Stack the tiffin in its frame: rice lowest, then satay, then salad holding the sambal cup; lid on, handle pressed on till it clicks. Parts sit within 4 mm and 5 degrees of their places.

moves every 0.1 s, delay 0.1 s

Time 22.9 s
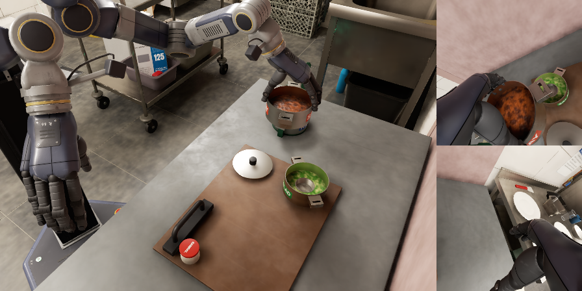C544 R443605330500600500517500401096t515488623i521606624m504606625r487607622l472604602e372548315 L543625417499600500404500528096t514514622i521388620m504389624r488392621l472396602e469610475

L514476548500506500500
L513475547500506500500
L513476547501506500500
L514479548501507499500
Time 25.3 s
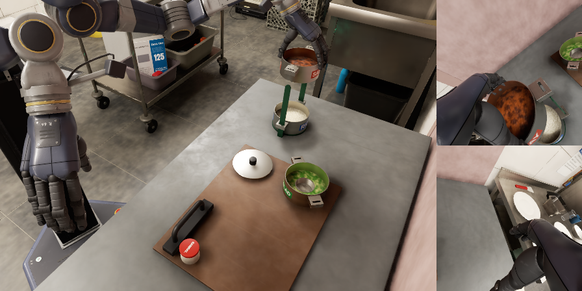C544 R443605330500600500517500401096t515488623i521606624m504606625r487607622l472604602e372548315 L557624465500600500416500554096t516514622i521388620m504389624r488392621l472396602e466601485

L499519500t496483503
L498514500
L498508500
L498502500
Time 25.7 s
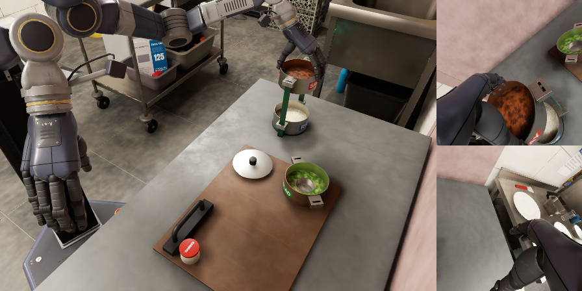C544 R443605330500600500517500401096t515488623i521606624m504606625r487607622l472604602e372548315 L558633465501600501417500555096t516514622i521388620m504389624r488392621l472396602e464606484

hold
hold
L498510500
L498523500
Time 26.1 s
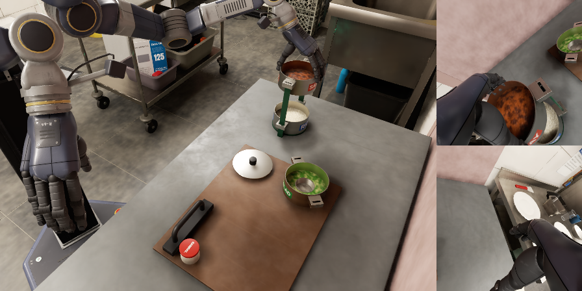C544 R443605330500600500517500401096t515488623i521606624m504606625r487607622l472604602e372548315 L558634465501600501417500555096t516514622i521388620m504389624r488393621l472396602e464607484

L499535500e494513496
L499540500t495483503i499509503e494514495
L498538500e495514493
L498530499e497511493
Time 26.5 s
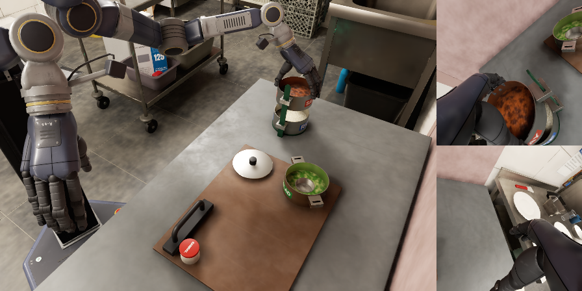C544 R443605330500600500517500401096t515488623i521606624m504606625r487607622l472604602e372548315 L558650465500600501416500555096t515514622i521388620m504389624r488393621l472396602e462612482

L498519500e499506495
L498510500e500503497
L498503500
hold
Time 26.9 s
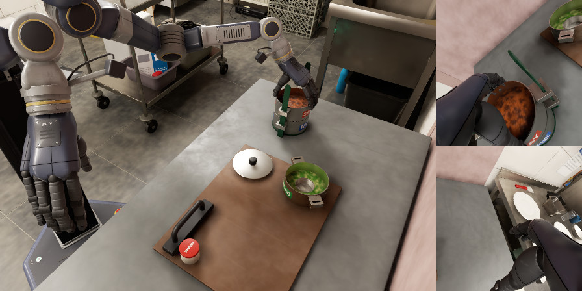C544 R443605330500600500517500401096t515488623i521606624m504606625r487607622l472604602e372548315 L558659465501600501416500555096t514514622i521388620m504389624r488393621l472396602e460616480

hold
L499500500t498487502i499506502m501511502r502507502
Lt499496501i500502501m500504501r501502501
Lt500501500i500499500m500499500r500499500l500499499
Lt500503499i500498499m500498499r500498499l500498498
Lt500503498i500498498m500497498r500497498l500496497
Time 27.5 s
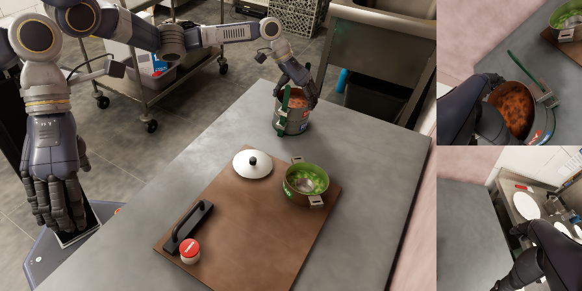C544 R443605330500600500517500401096t515488623i521606624m504606625r487607622l472604602e372548315 L558659465501600501417500555096t515515621i521387620m504388624r487391621l472396602e461616480

Lt500504498i500496497m500496497r500496497l500495497
L498499500t500510494i500489492m500490492r500491493l499488491
Lt499510494i500492495m500492493
Lt500507495i500497498r500491494l500493494
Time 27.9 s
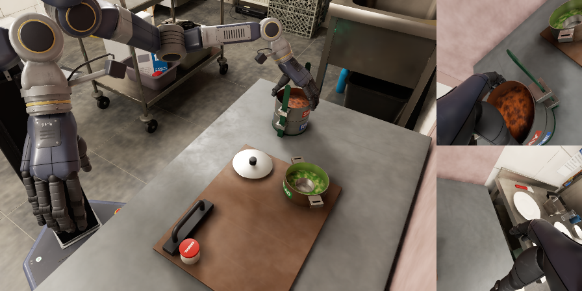C544 R443605330500600500517500401096t515488623i521606624m504606625r487607622l472604602e372548315 L558659465501600501417500555096t515522618i521381616m504383620r487386618l471389597e460616480

hold
L500497500
L504488497500497500500l500499499
L510478492500494500500
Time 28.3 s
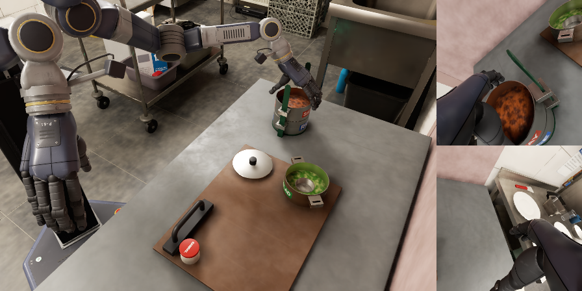C544 R443605330500600500517500401096t515488623i521606624m504606625r487607622l472604602e372548315 L558659465501600501417500555096t515529614i521378614m504377615r487378612l471382591e461616480

L523477483500491500500
L535483474500488500500
L539490466500487499500
L536495462500487499500
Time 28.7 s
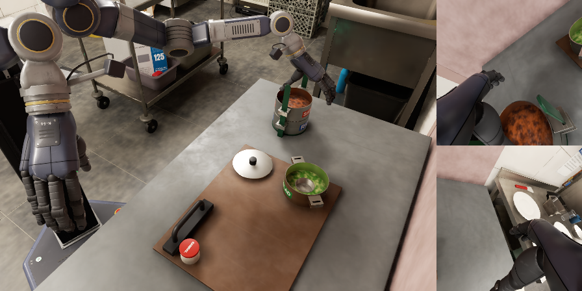C544 R443605330500600500517500401096t515488623i521606624m504606625r487607622l472604602e372548315 L568651458500600501410500544096t515529614i521378614m504377615r487378612l471381590e469610475

L522500456500487499500e520488472
L507504450500486499500
L491508449500487499500
L481510450500488500500
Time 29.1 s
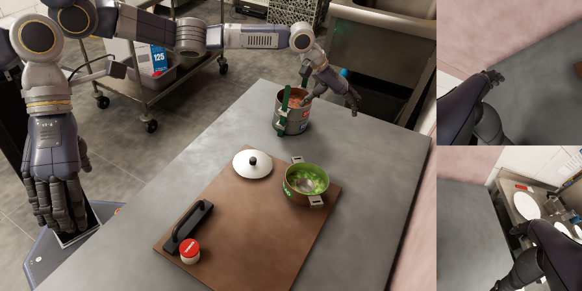C544 R443605330500600500517500401096t515488623i521606624m504606625r487607622l472604602e372548315 L579651442500600501404500527096t515529614i521378614m504377615r487378612l471381590e478605463

L476512452499488500500
L475511452499489500500
L474512453500489500500e499510483
L474512452500489500500e501507480
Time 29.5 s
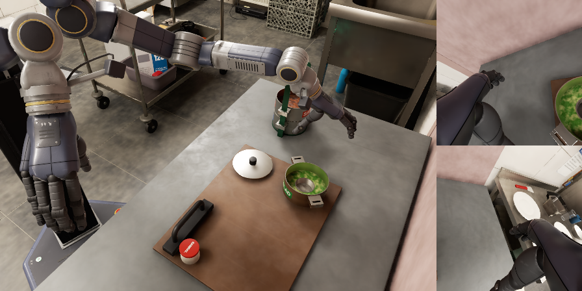C544 R443605330500600500517500401096t515488623i521606624m504606625r487607622l472604602e372548315 L570656417500600500400500507096t515529614i521378614m504377615r487378612l471381590e475612458

L475512453499489500500
L476510456499490501500
L480508466500492501500
L486505476500494500500
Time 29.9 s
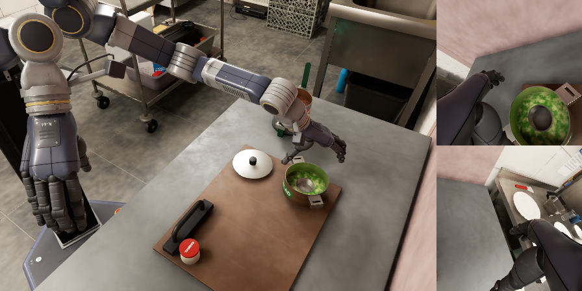C544 R443605330500600500517500401096t515488623i521606624m504606625r487607622l472604602e372548315 L560662397500600500400500491096t515529614i521378614m504377615r487378612l471381590e475616449

L492503488
hold
hold
hold
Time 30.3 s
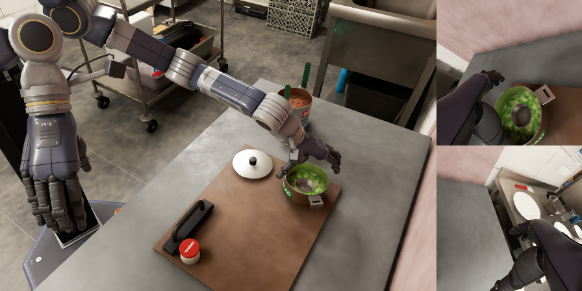C544 R443605330500600500517500401096t515488623i521606624m504606625r487607622l472604602e372548315 L556663390500600500401500486096t515529614i521378614m504377615r487378612l471381590e475617444

hold
hold
L499507500t500495503i500505504m500506504r500505504l501505505
L499515500
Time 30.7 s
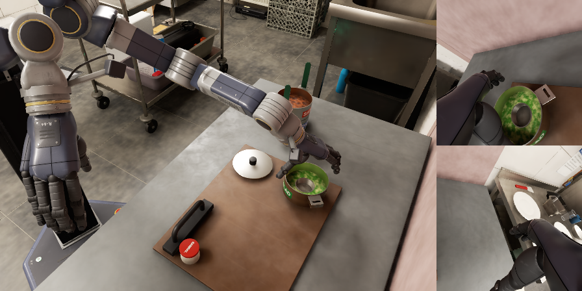C544 R443605330500600500517500401096t515488623i521606624m504606625r487607622l472604602e372548315 L557664390500600500401500486096t515529614i521378614m504377615r487378612l471381590e475617444

L499518500i500506504r500505504l500505504
L499515501i500506504m500505503r500506504l500505504
L499508501i500506504m500505504r500506504l500505504
Lt500498501i500506503m500505503r500507504l500505504
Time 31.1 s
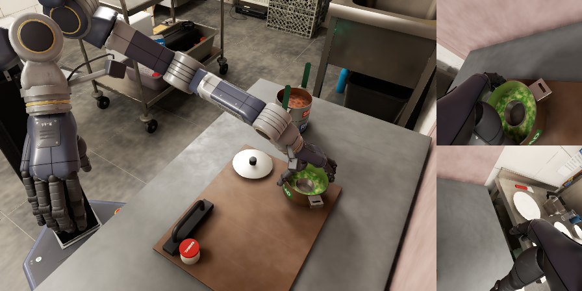C544 R443605330500600500517500401096t515488623i521606624m504606625r487607622l472604602e372548315 L557671390500600500401500486096t515524617i521385619m504384619r487384617l472387596e474619443

L498499500t500497502i500501500m500505503r500507503l500505503
Lt500496503m500506503r500507502l500506504
Lt501496503r500506501
Lt501494503m500500499
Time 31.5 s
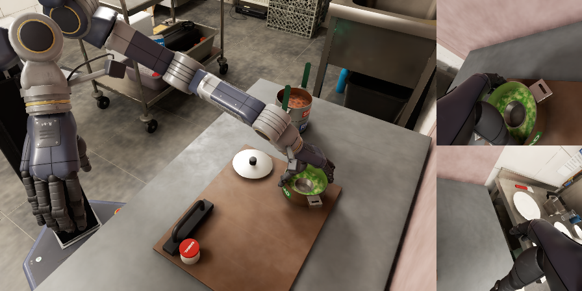C544 R443605330500600500517500401096t515488623i521606624m504606625r487607622l472604602e372548315 L557671390500600500401500486096t515521619i521387620m504389623r487392621l472394601e474619443

Lt500493502i500502501m500502500r500500501
Lt500485504i499507503m500505501
Lt500477505i499511504m500509502r500503501
Lt499477505i499512504m500511502r501505501
Lt499479504m501512502r501506502
L499497500r501507502
L499486500t498479504e505493501
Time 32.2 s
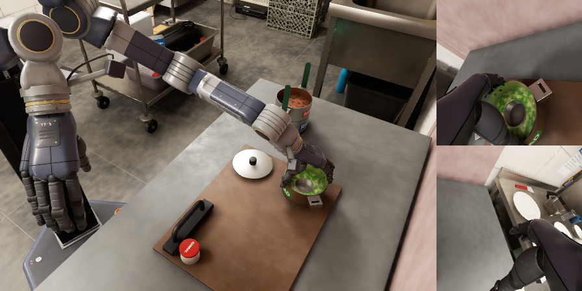C544 R443605330500600500517500401096t515488623i521606624m504606625r487607622l472604602e372548315 L557671390500600500401500486096t515515621i521389621m503390624r487393621l472397603e474619443

L499472500r501506501
L499456502
R497499500 L498445503
L498441505500502500500t496480503i500512503m501513502e512480505
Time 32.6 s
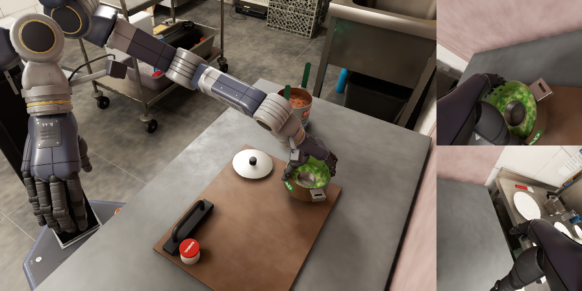C544 R443605330500600500517500401096t515488623i521606624m504606625r487607622l472604602e372548315 L557661390500600500401500486096t516515622i521389621m504389624r487393621l472397603e476616445

L498443507e512478507
L499445513500503500500e510478510
L499447519500506500500e508480513
L500452529500508500500e504483520
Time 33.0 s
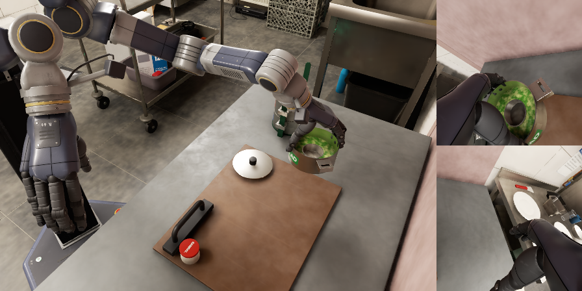C544 R443605330500600500517500401096t515488623i521606624m504606625r487607622l472604602e372548315 L557637394500600500401500489096t516514622i522389620m504388624r487392621l472397603e480608449

L499460537500510500500t495482502m500515502
L499471546500512500500
L499481551500514500500
L500487554500515500500
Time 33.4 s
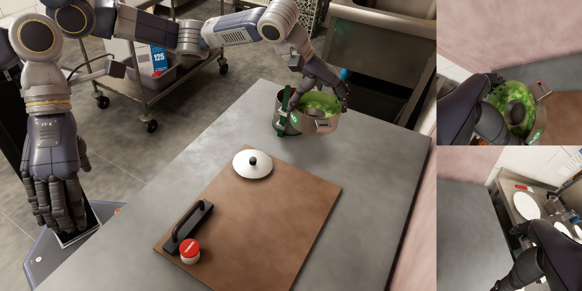C544 R443605330500600500517500401096t515488623i521606624m504606625r487607622l472604602e372548315 L557620409500600500400500504096t516513622i522388620m504388623r487392621l472397603e479603460

L500488554501515500500e487498531
L499488554501515500500e488495528
L499487554500515500500t495484502i500513504r502507502e489493525
L499488554500515500500e490491521
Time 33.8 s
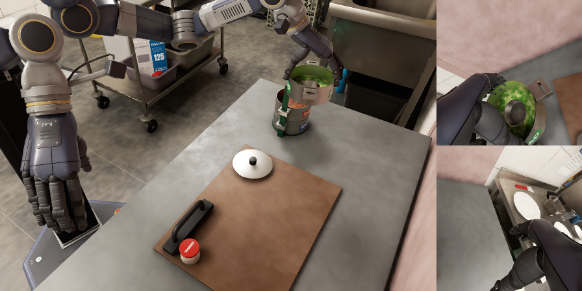C544 R443605330500600500517500401096t515488623i521606624m504606625r487607622l472604602e372548315 L557616433500600500404500526096t515513622i522388620m504388623r487392621l472397603e473603474

L499490554500515499500e492490518
L499499552500514500500
L499510547500513500500
L499517530500509499500
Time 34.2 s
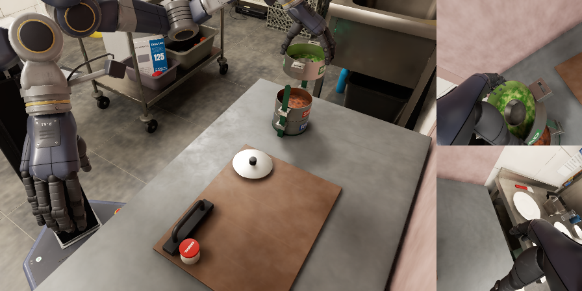C544 R443605330500600500517500401096t515488623i521606624m504606625r487607622l472604602e372548315 L557613456500600500412500547096t515513622i522388620m504388623r488391621l472397603e469599482

L499519513
L498511504501501500500t496485502i499514504r501508502
L498502501
hold
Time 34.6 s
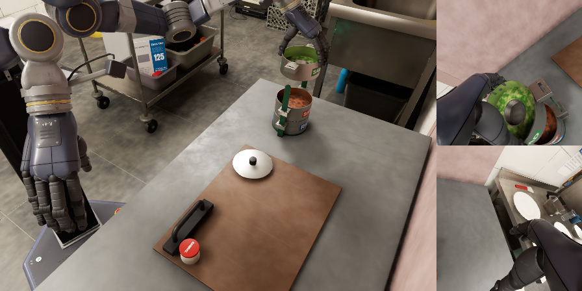C544 R443605330500600500517500401096t515488623i521606624m504606625r487607622l472604602e372548315 L557621465500600500416500554096t514513622i522388620m504388623r488392621l472397603e467601484

hold
L498509500501499500500
L499520499502499500500
L499523499502499500500m500516502r501508502
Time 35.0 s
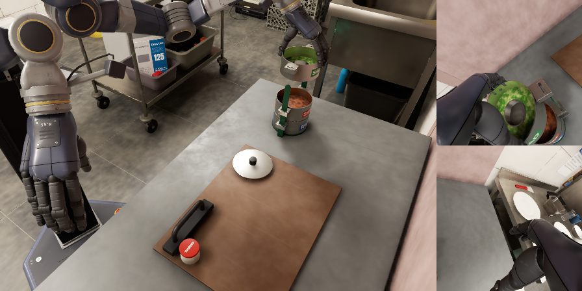C544 R443605330500600500517500401096t515488623i521606624m504606625r487607622l472604602e372548315 L557621465500600500416500554096t514513622i522389620m504388623r488392621l472397603e467602483

L499519499
L498514500
L497508500500500499500
L498502500
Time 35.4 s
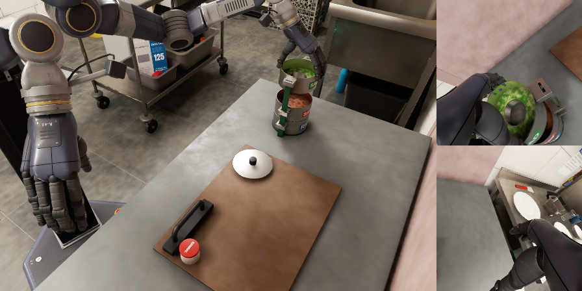C544 R443605330500600500517500401096t515488623i521606624m504606625r487607622l472604602e372548315 L558632465499600502415498553096t514514622i522389620m504388623r487392621l472397603e465607482

L498499500
Lt497485503i499514505m500517503r502509502e501497502
hold
hold
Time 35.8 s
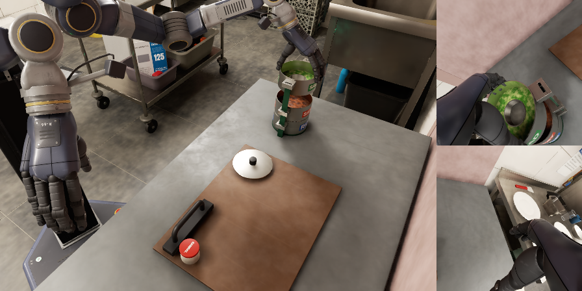C544 R443605330500600500517500401096t515488623i521606624m504606625r487607622l472604602e372548315 L557633465500600502415499553096t514514622i522389620m504389624r488392621l472397603e465608483

L498508500t498483503i499512504m500514502r501508502
L498518500
L498522501
L499519500
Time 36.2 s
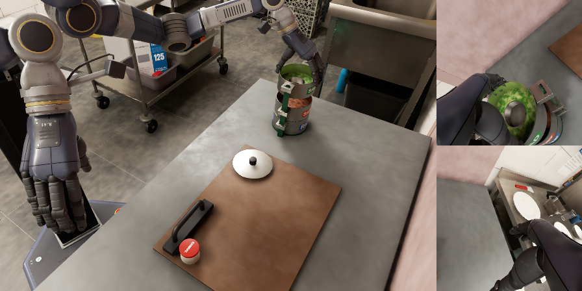C544 R443605330500600500517500401096t515488623i521606624m504606625r487607622l472604602e372548315 L557637464500600502415499553096t514516621i522390621m504390624r487394622l472397603e464610482

L498513500
L498508500
hold
hold
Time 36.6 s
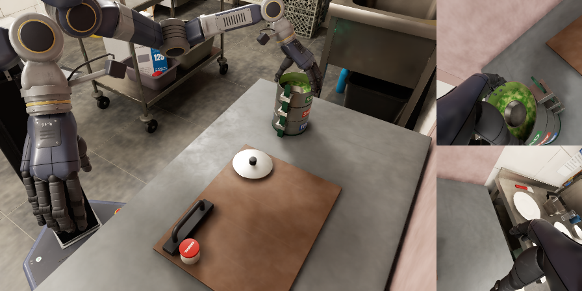C544 R443605330500600500517500401096t515488623i521606624m504606625r487607622l472604602e372548315 L558644465500600502415499553096t515515621i522389621m504390624r487393622l472397603e463613481

L498499500
hold
L499500500t498488503i499510503m501511502r501506502
Lt499496501i500503501m500504501r500502501
Lt500500499i500499500m500499500r500499500l500499499
Lt500501499i500498499m500498499r500498499l500498498
Lt500503498i500497498m500497498r500497498l500496497
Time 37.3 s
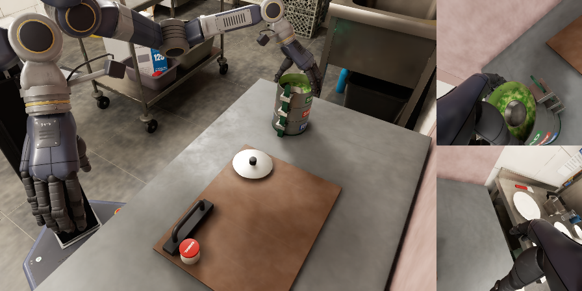C544 R443605330500600500517500401096t515488623i521606624m504606625r487607622l472604602e372548315 L558645465500600502415499553096t515517621i522387620m504388624r487392622l472396603e463613481

L498499500t500504498i500496497m500496497r500496497l500495497
Lt500509494i500488491m500489491r500486490l500488491
Lt504510494i500492494
Lt500507495i499496497m500494495l500492493
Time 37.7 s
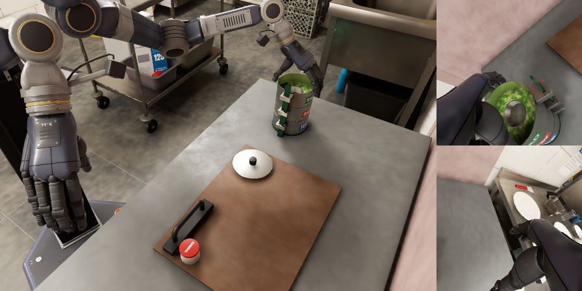C544 R443605330500600500517500401096t515488623i521606624m504606625r487607622l472604602e372548315 L557645465500600502415499553096t516524617i522379614m504381618r487383615l472387596e463613481

hold
L498497499
L496490496l500499499
L493482492
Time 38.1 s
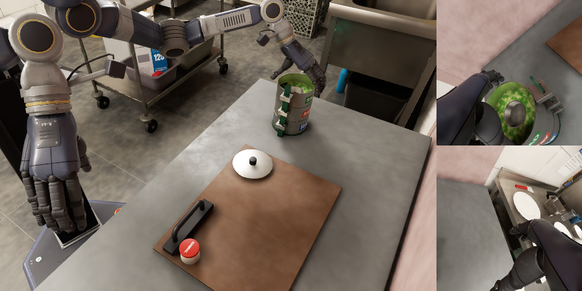C544 R443605330500600500517500401096t515488623i521606624m504606625r487607622l472604602e372548315 L557644464500600502415499553096t515529613i521378613m504377615r487377611l472382591e463613481

L486480482e497500503
L481483473e495504502
L482489475
L487494482
